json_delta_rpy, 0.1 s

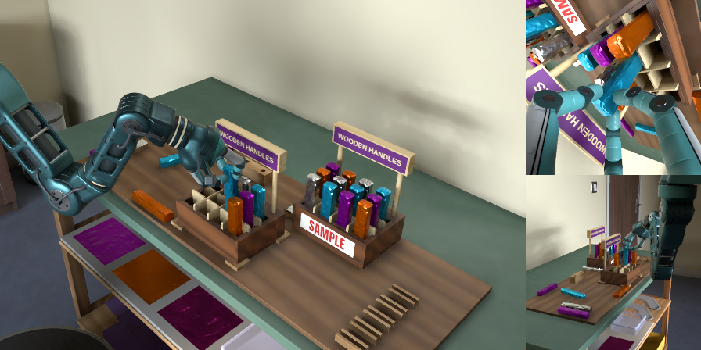R 399 -388 190, 57 0 -82, -40 87 -28, 20, tips 0 -23 152, 8 4 150, -20 11 151. Base. Camera -261 -1127 834, 61 58 -55, 70 -71 2

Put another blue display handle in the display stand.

{"arm": {"position": {"x": 0.4, "y": 0.0, "z": -0.8}, "grip": 0.03}}
